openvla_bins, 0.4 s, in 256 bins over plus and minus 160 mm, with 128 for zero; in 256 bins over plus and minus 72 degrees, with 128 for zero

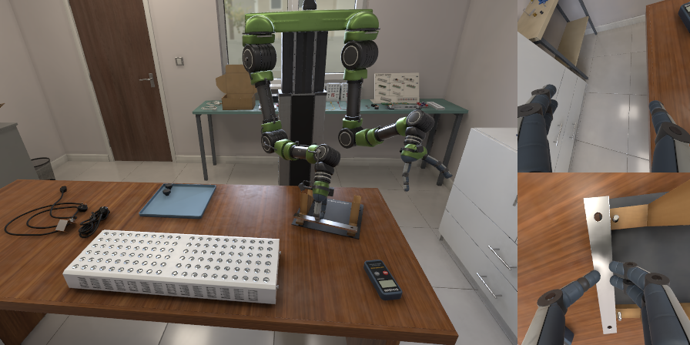R 227 170 1069, 0 91 41, 38 -38 84, 12, tips 0 -13 143, 12 16 145, -12 15 146. L 631 32 1053, 29 92 -25, -91 35 22, 126, tips 0 75 145, 12 -74 147, -12 -74 147. Base. Camera 704, -3 -89 -45

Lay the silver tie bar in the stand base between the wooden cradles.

130 127 132 130 129 126 0 128 128 128 128 128 128 128 128 128 128 128 128 128 128 128 255 128 128 128 128 128 128 128 128 128 128 128 128
